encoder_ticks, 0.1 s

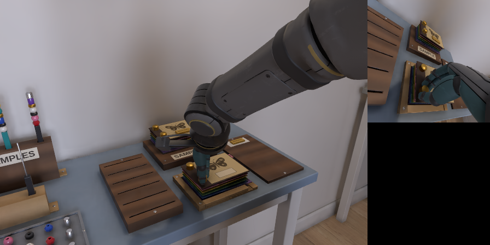R joints -29 10 -27 117 -38 32 70, 493 -32 58, -1 1 -100, 78 -63 -1, 10, tips 13 28 105, 20 52 105, 5 51 105. Torso joints 425. Base. Camera 99 268 399, 77 -50 -40, -55 -84 -2
1717,2158,1741,3376,1620,2417,2850,10,13,28,105,20,52,105,5,51,105,425,0,0,2048

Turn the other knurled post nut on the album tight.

1642,2283,1698,3232,1680,2671,3152,0,14,39,101,19,48,104,5,45,103,425,0,0,2048
